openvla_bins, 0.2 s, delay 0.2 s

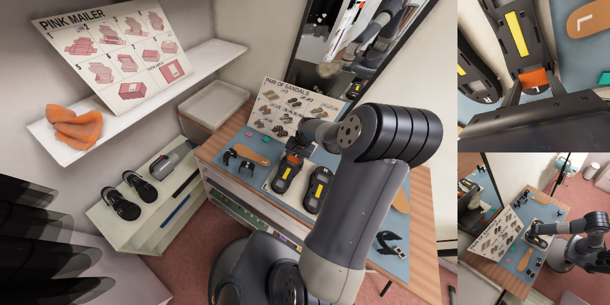R 324 27 759, 9 55 83, -81 -44 38, 53. Base. Camera 707, 0 -59 -81

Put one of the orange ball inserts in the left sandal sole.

128 128 128 128 128 128 101 128 128 128
